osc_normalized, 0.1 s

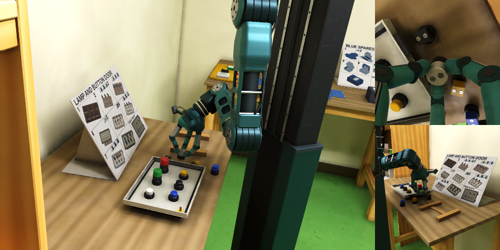R 161 -187 63, 24 1 -97, -97 10 -24, 20, tips 0 -18 151, 16 9 152, -16 9 152. Base. Camera 648 868 696, -39 -82 -42, -92 39 9

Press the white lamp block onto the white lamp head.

[0.000, 0.001, 0.006, 0.000, 0.000, 0.000, 0.93, 0.000, 0.000, 0.000, 0.000, 0.000, 0.000, 0.000, 0.000, 0.000, 0.000, 0.000, 0.000]
